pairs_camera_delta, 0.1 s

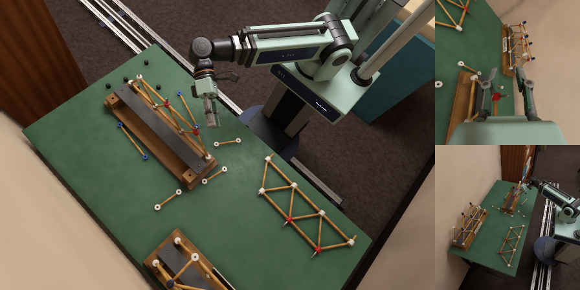R -13 -68 868, 19 98 -3, -27 2 -96, 34. Base. Camera 1012, 12 -38 -92

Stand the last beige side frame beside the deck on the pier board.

position x=+0 y=+1 z=+0 rotation rx=+0.1 ry=+0.0 rz=+0.0 | base forward=+2 left=+58 turn_left=+0.0
